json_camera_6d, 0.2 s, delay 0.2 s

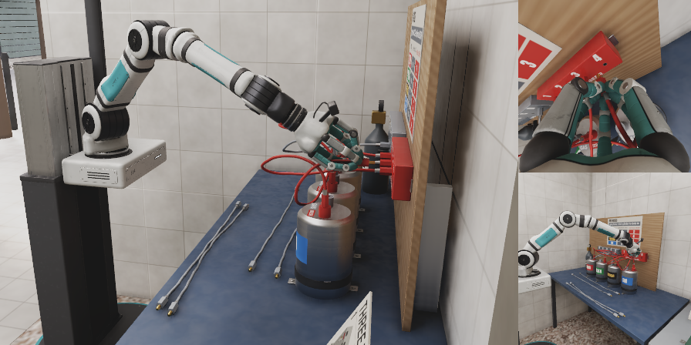R 214 -30 1118, 82 56 10, -55 74 39, 11, tips 0 -12 145, 11 -5 146, 9 11 146, -9 12 146, -12 -4 146. Base. Camera 635, 0 -96 -29
{"arm": {"position": [0.214, -0.030, 1.118], "rotation": [-0.140, 0.373, -0.917, -0.548, 0.743, 0.386], "gripper": 0.011, "thumb": [0.000, -0.012, 0.145], "index": [0.011, -0.005, 0.146], "middle": [0.009, 0.011, 0.146], "ring": [-0.009, 0.012, 0.146], "little": [-0.012, -0.004, 0.146]}, "base": [0.000, 0.000, 0.000]}

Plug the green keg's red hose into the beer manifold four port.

{"arm": {"position": [0.241, 0.008, 1.122], "rotation": [-0.213, 0.500, -0.840, -0.495, 0.686, 0.534], "gripper": 0.000, "thumb": [0.000, -0.002, 0.139], "index": [-0.005, 0.001, 0.136], "middle": [-0.002, -0.004, 0.136], "ring": [0.002, -0.002, 0.136], "little": [0.004, 0.001, 0.136]}, "base": [0.000, 0.000, 0.000]}
